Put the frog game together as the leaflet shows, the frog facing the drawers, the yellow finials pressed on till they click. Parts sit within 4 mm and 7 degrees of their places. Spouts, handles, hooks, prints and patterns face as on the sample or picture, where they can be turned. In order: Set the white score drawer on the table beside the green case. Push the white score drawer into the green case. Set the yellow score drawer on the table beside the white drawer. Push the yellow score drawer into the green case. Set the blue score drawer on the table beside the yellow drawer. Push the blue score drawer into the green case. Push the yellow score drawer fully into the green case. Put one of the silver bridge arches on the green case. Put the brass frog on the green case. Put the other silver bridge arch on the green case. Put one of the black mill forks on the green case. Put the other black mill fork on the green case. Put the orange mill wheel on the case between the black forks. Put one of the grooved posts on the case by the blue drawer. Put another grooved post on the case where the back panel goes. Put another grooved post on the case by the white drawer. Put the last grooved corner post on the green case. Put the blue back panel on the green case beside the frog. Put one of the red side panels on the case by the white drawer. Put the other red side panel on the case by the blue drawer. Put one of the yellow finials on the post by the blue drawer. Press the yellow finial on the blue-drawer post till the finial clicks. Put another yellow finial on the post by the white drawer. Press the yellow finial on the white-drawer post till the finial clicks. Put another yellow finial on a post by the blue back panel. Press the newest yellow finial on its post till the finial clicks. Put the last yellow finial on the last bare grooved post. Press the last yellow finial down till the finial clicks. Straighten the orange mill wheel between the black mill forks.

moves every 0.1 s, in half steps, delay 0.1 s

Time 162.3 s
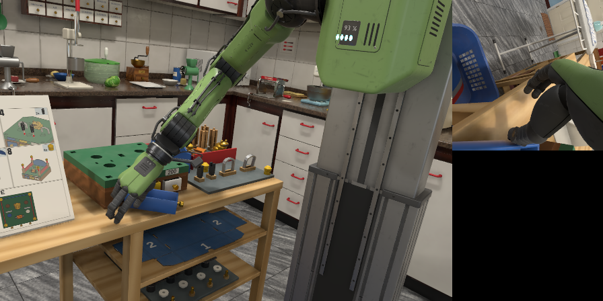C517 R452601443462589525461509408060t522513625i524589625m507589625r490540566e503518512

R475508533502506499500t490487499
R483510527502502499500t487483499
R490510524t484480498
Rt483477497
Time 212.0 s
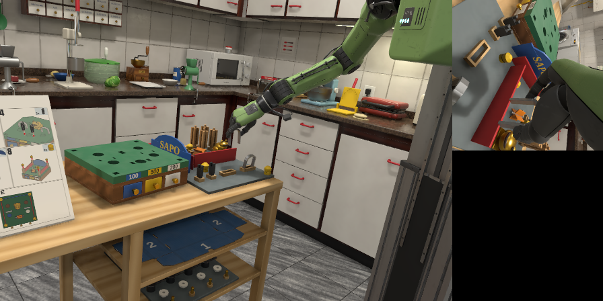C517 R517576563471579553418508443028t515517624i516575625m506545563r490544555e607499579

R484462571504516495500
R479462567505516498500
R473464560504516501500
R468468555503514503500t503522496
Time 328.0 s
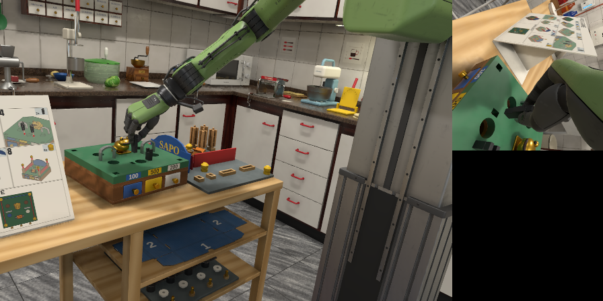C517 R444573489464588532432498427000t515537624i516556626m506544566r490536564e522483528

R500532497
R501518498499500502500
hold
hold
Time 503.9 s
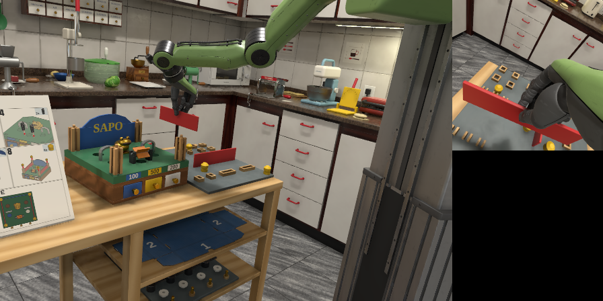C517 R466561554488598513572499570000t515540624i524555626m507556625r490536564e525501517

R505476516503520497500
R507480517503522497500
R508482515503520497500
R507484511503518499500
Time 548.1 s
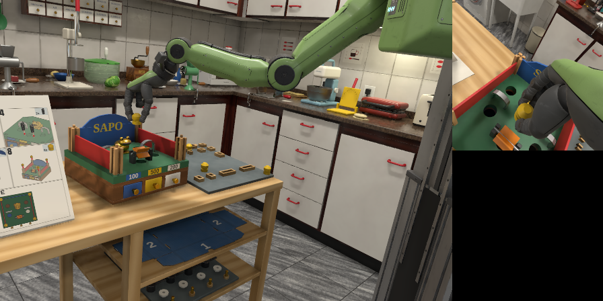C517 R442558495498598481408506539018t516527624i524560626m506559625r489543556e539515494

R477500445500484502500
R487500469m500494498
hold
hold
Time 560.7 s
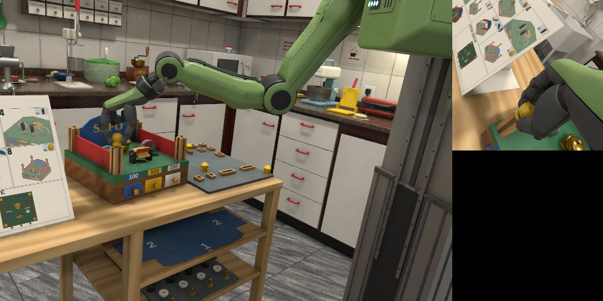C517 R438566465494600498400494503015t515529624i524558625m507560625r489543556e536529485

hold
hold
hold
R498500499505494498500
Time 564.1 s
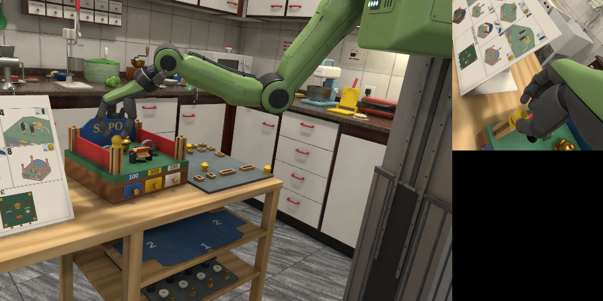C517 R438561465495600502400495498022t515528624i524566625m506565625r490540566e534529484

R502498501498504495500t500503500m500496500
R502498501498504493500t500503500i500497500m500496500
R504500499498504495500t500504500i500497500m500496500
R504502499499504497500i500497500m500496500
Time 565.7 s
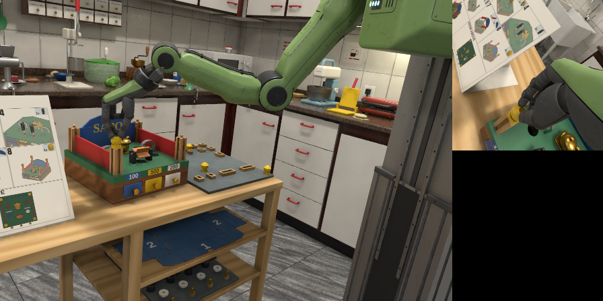C517 R439562466500600500400500503000t515540624i524560626m506550623r490540564e533528484

R504520501499500496500t501506498m500500501r500501498
R500510500501500498500
R500502500500500500500
R501494498
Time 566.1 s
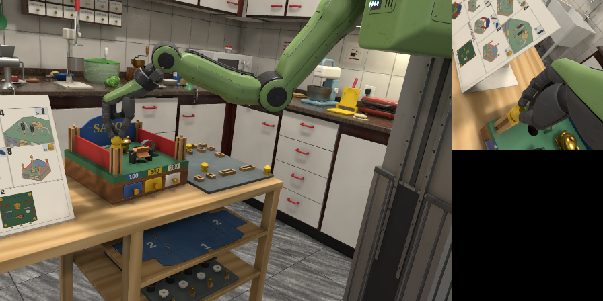C517 R439562466500600500400500503000t515540624i524559626m506550624r490541561e533528484

R501486498i499495498
R501482498t501506498i499496498m500499499
R500488500t500505498i500498499m500498499r500500499
Rt500506498i500498500m500497499
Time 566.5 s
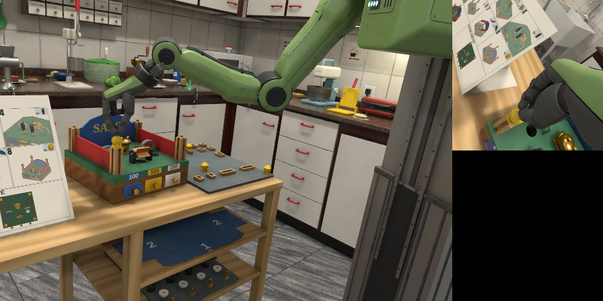C517 R439559466500600500400500503000t516543623i523554624m506551624r490541561e533528484

Rt500507498r500501498
Rt501508497i499497499m500496498
R500496500
R500478500t500500499i500503500m500503500r500499501
R500460500499502502500t499486501i501513501m500515501r500499504
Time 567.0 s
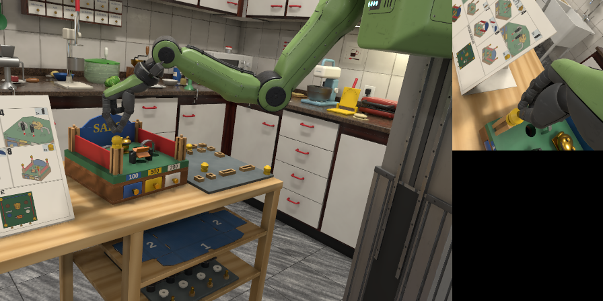C517 R439558466500600500400500503000t516544623i523554624m506550624r490542559e533528484

R500454500t499477502i501517501m500517501r500498507
R501458498t499478502i500517501m500519501
R501474498t500487500
Ri500504500
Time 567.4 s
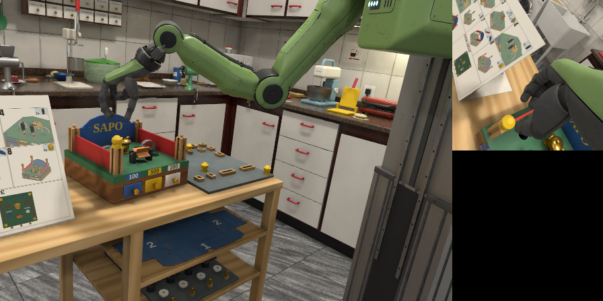C517 R439549466499600500400499504034t515522625i524572626m506570625r490540566e531526484

hold
Rt500499500
B500500499
B500500492
B500500479
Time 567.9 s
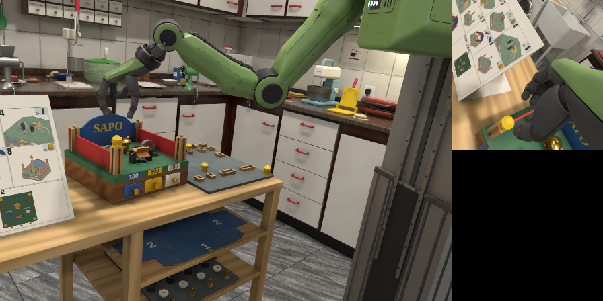C517 R439549466499600500400499504040t515519624i524574625m506574625r490540566e530526484

R499500502500500500500 B500500463
R501500504 B500500450
B500500439
R501500502500500500500 B500500432
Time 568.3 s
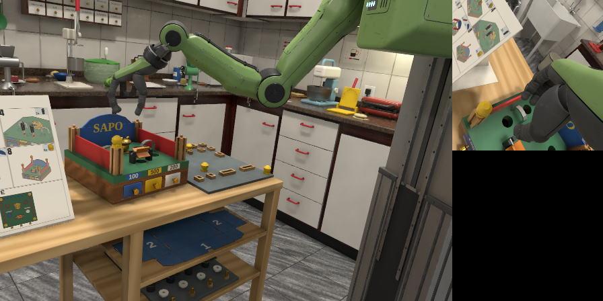C517 R442549482499600501401499514040t515519624i524574625m506574625r490540566e534526491

B500500428
B500500427
B499500430
B499500437
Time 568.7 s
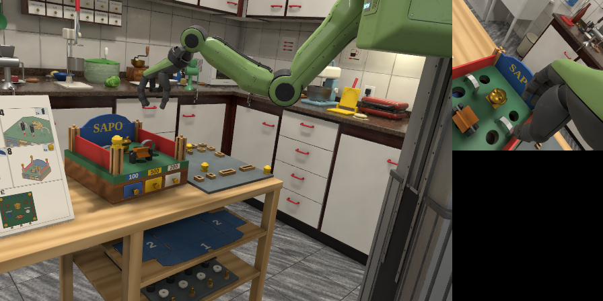C517 R454549516500600501406499535040t515519624i524574625m506574625r490540566e546526505

B500500447
B500500459
R498500498 B500500474
B499500489
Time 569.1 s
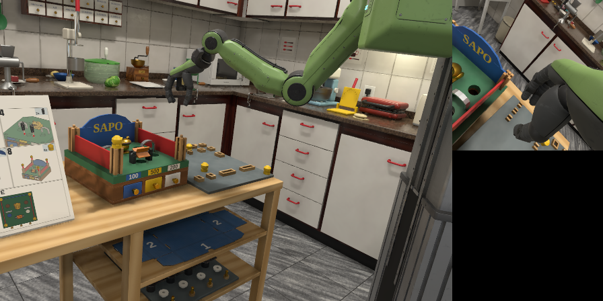C517 R468549540500600501413499550040t515519624i524574625m506574625r490540566e557526514

R497500496 B495500498
B485500501
B474500501
B463500500
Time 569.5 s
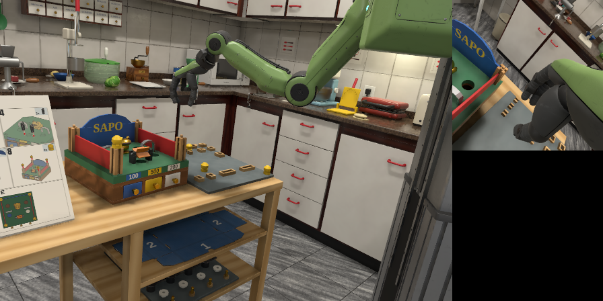C517 R471550541500600500414500551040t515519624i524574625m506574625r490540566e561526514

B454500499
B447500499
B441500499
B436500500
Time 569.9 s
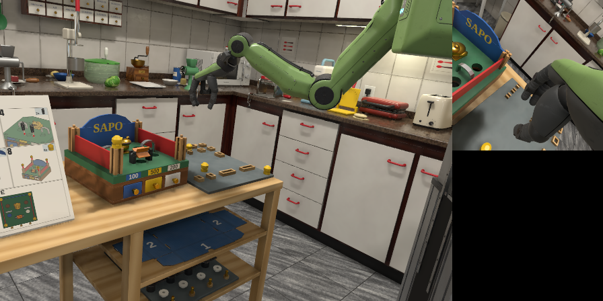C517 R490549536500600501414500551040t515519624i524574625m506574625r490540566e579526509

R502498500 B433500501
B433500502
B435500502
B439500502
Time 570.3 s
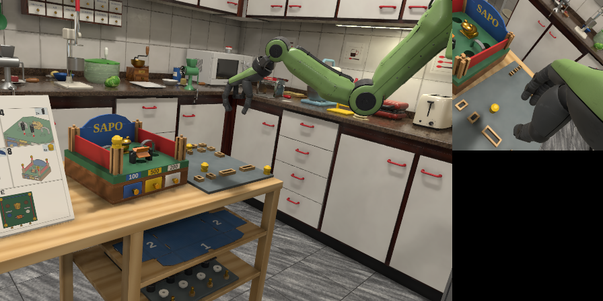C517 R517549529500600501414499551040t515519624i524574625m506574625r490540566e606526503

B444500502
B450500501
B459500501
B469500501
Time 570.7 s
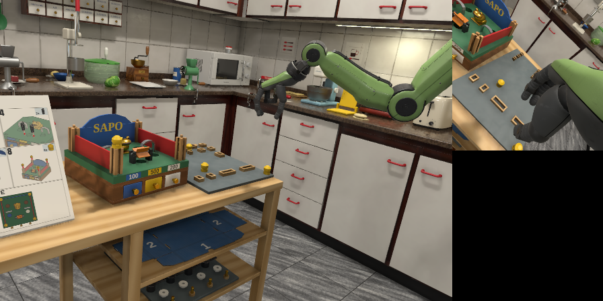C517 R541549523500600501414499550040t515519624i524574625m506574625r490540566e630526497

B480500501
B491500500
hold
hold
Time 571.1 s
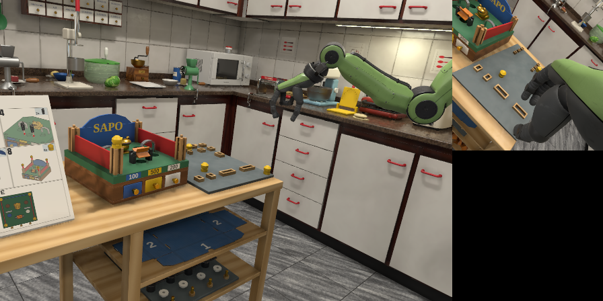C517 R551549521499600501414499550040t515519624i524574625m506574625r490540566e640526495

hold
hold
hold
hold
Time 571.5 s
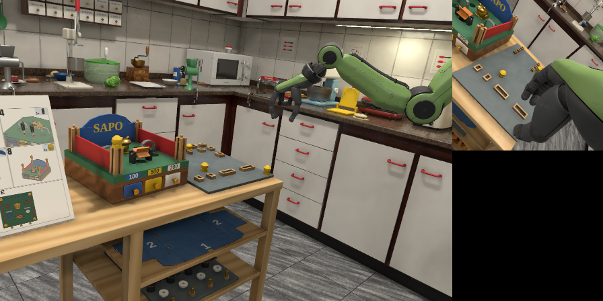C517 R550549521500600501414499550040t515519624i524574625m506574625r490540566e639526495

hold
hold
hold
R494518513498506502500
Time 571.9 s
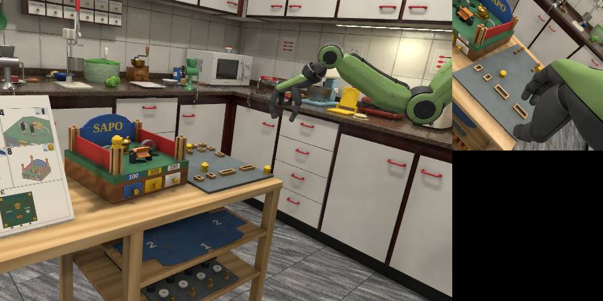C517 R550549521500600501413499550040t515519624i524574625m506574625r490540566e639526495

R486540530496512503500
R482556543494516503500
R482566549493520505500
R491576554493522507500
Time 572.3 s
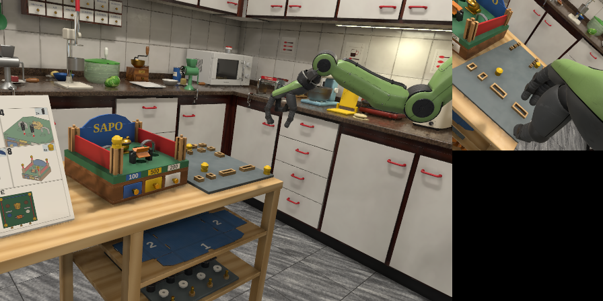C517 R547556526498600498417500556040t515519624i524574625m506574625r490540566e638525497

R500580557493524509500
R506578556493524509500
R511574553493522507500
R514568546495518507500
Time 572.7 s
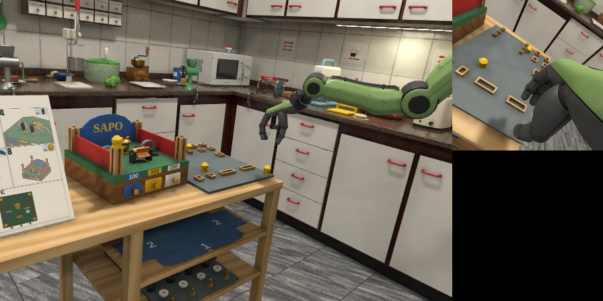C517 R546573537492599493428499570040t515519624i524574625m506574625r490540566e638523500

R518560542497516506500
R521548536497514504500
R518536526497512504500
R510520515
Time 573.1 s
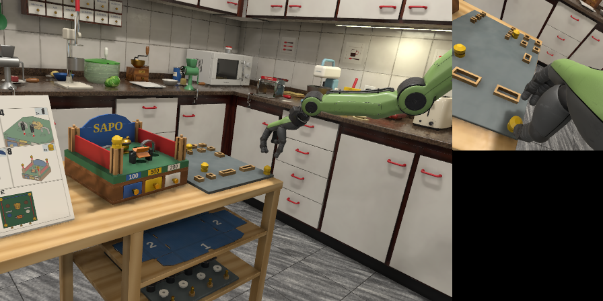C517 R549587546487599490438500578040t515519624i524574625m506574625r490540566e637521503

hold
hold
hold
R498504498
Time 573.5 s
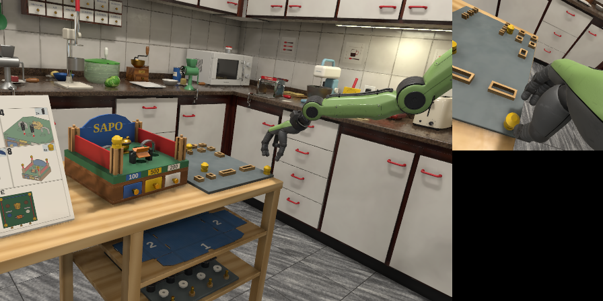C517 R550589548486598490440499580040t515519624i524574625m506574625r490540566e637521504

R492510497
R489512495498498498500
R491510495
hold
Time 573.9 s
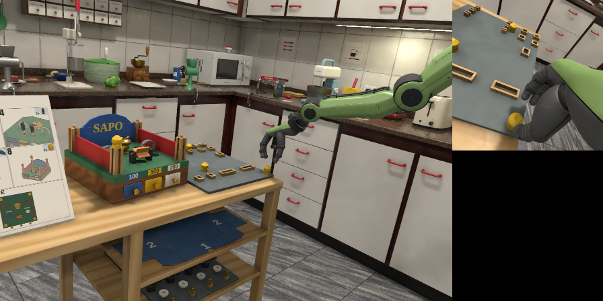C517 R549591547486598489439500580040t515519624i524574625m506574625r490540566e634519504

hold
hold
R500504500
R500518500e502520500
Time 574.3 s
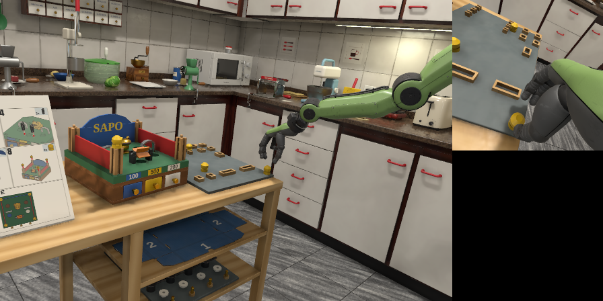C517 R549592547486598489439501579040t515519624i524574625m506574625r490540566e633518504

R500534500e504540499
R502544500e504548499
R498538500e500540500
R498528500e500530500
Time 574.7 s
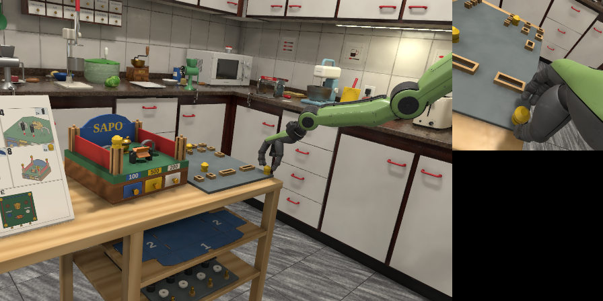C517 R549599547486598489439501579040t515519624i524574625m506574625r490540566e633525504

hold
hold
hold
hold
